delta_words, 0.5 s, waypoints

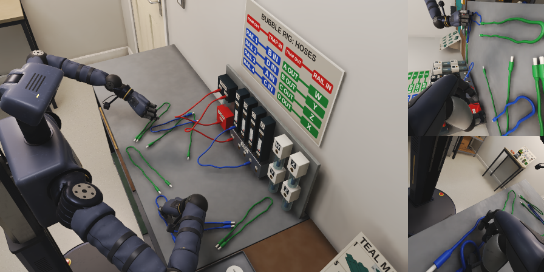R -113 1151 697, 0 100 0, -77 0 64, 33, tips 15 13 109, 15 80 111, 6 43 74, -10 40 66, -22 39 59. L -213 1042 1166, 66 68 31, -43 0 90, 12, tips 15 -28 124, 15 -66 125, 7 -44 74, -10 -40 66, -21 -39 59. Base. Camera 1157, 0 71 71, 100 0 0

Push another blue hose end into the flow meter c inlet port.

R right 3 up 33 away 3 open 1t500500500i500500500m500500500r500500499l500500500 L right 0 close 1t500500500i500500500m500500499r500500500l500500500 B500500500
